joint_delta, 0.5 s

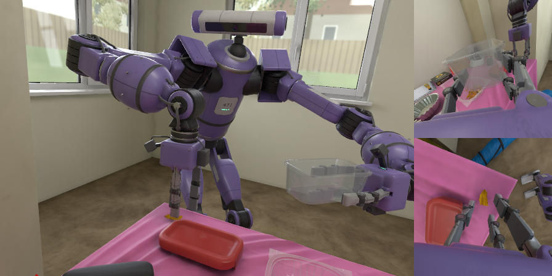R joints 85 92 -63 116 86 -75 -5, 520 -305 41, 0 -1 -100, -79 61 -1, 40. L joints 90 47 -60 58 -10 61 -109, 721 -42 149, 0 -100 0, -100 0 -8, 74. Torso joints 319. Camera 1087 -468 356, -91 35 -23, 34 94 8

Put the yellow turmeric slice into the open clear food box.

R483483491501470516499500 L500500500500500500500488
